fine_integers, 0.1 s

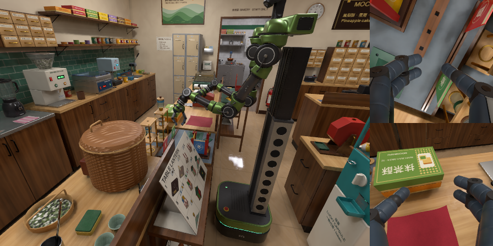R 572 -338 1138, 82 -24 -53, -20 -97 14, 65, tips 0 -42 145, 12 41 146, -12 41 146. L 594 118 1055, -9 24 -97, 94 35 0, 29, tips 0 24 145, 12 -22 146, -12 -22 147. Base. Camera 298 1261 1611, 20 -88 -42, -97 -22 1
57169,-33750,113846,25637,-1560,13944,6545,0,-4157,14513,1152,4099,14635,-1151,4098,14636,59427,11812,105485,-16642,-24000,-2231,2878,0,2388,14519,1152,-2213,14639,-1151,-2188,14675,0,0,0

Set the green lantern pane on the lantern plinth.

57142,-33761,113854,25638,-1553,13950,6584,0,-4177,14514,1151,4125,14638,-1151,4125,14638,64336,7892,104109,-15872,-24547,-2510,2861,0,2395,14515,1151,-2185,14654,-1151,-2220,14684,-13,12,0
